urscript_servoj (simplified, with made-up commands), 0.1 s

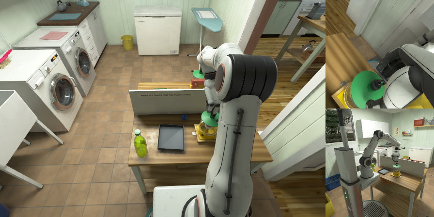R joints 8 31 87 -56 118 116, 531 -149 219, 0 0 -100, -94 -33 0, 86, tips 21 14 177, 33 121 178, 9 123 178, -14 57 94, -30 55 85. Torso joints 526. Base. Camera 21 153 827, 67 -3 -74, -4 -100 0
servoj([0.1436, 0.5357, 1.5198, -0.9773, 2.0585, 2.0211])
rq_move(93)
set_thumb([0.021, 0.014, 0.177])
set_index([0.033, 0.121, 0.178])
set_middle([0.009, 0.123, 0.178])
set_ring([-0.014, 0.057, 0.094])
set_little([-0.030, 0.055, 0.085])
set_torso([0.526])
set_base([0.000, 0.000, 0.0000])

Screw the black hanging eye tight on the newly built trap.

servoj([0.1156, 0.5014, 1.5873, -0.9918, 1.9523, 1.9776])
rq_move(130)
set_thumb([0.021, 0.024, 0.177])
set_index([0.033, 0.109, 0.178])
set_middle([0.009, 0.111, 0.178])
set_little([-0.030, 0.055, 0.084])
